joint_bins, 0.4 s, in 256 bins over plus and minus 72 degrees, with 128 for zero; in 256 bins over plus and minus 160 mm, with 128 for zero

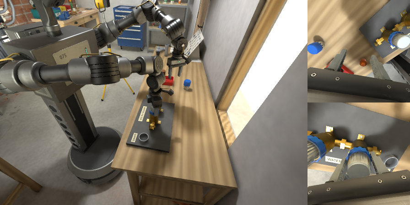R joints 101 -14 -111 62 -74 20 130, 549 61 119, 0 0 -100, 61 -79 0, 58. L joints 123 27 -131 85 -68 31 100, 590 307 231, 0 0 -100, -68 -73 0, 62. Torso joints 690. Base. Camera 742 -485 692, -26 70 -66, 93 37 4

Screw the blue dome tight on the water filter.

129 128 127 129 129 129 132 169 128 128 128 128 128 128 128 144 128 128 128 128
